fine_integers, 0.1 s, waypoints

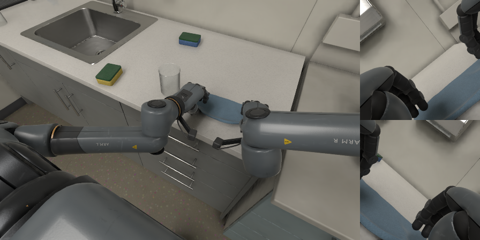R 531 44 31, 49 11 -86, 84 21 50, 22, tips 17 27 123, 25 66 125, 6 66 124, -13 40 67. L 517 195 28, 51 -5 -86, -86 7 -51, 22, tips 17 -28 123, 25 -66 125, 6 -66 125, -13 -40 67. Camera 115 38 489, 53 31 -79, 50 -87 0
53131,4373,3088,16995,21606,5767,2224,1664,2741,12338,2525,6603,12451,560,6627,12431,-1306,3978,6673,51711,19452,2833,-18521,20069,-5519,2207,1705,-2765,12321,2525,-6619,12493,560,-6624,12464,-1309,-4011,6696

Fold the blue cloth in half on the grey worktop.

52264,3890,4088,17048,21696,5634,2167,1670,2673,12333,2573,6673,12411,560,6574,12429,-1337,3976,6685,50839,18969,3833,-18526,20064,-5518,2747,1705,-2462,12321,2525,-6919,12493,560,-6902,12464,-1328,-4080,6682
